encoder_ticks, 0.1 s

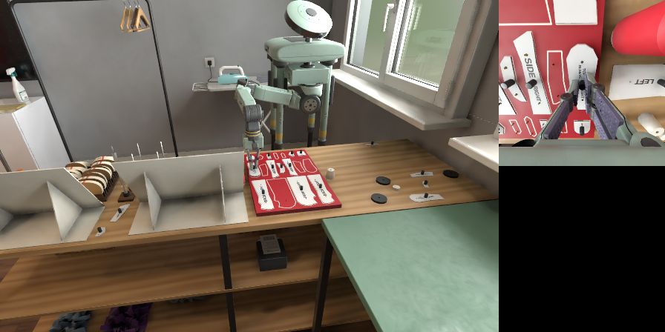R joints 94 105 -90 101 -76 87 5, 599 -343 48, 0 0 -100, 3 -100 0, 9. Torso joints 553. Base. Camera 1706 -427 666, -87 5 -49, 8 100 -4
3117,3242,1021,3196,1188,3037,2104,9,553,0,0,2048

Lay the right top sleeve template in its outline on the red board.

3116,3238,1016,3198,1183,3032,2105,0,553,0,0,2048
